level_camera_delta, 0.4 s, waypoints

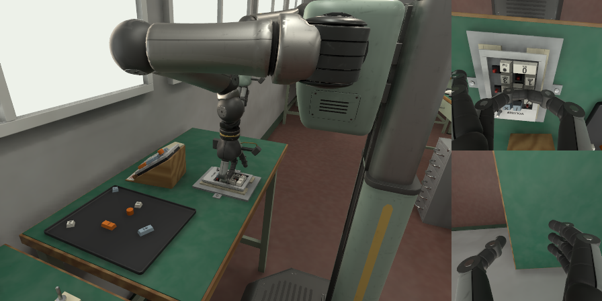R 76 306 1149, 1 100 0, -38 0 -92, 72, tips 0 -45 145, 23 44 147, 0 44 147, -23 44 147. L 22 443 757, 1 100 4, -38 4 -92, 0, tips 0 9 128, 23 -97 134, 0 -5 130, -23 -98 133. Base. Camera 479, 1 41 91, 100 -3 0

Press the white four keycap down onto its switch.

R500500500t500500500i500500500m500500499r500501501 L500510500t500496499i500510506m500507496r500510508 B500500500
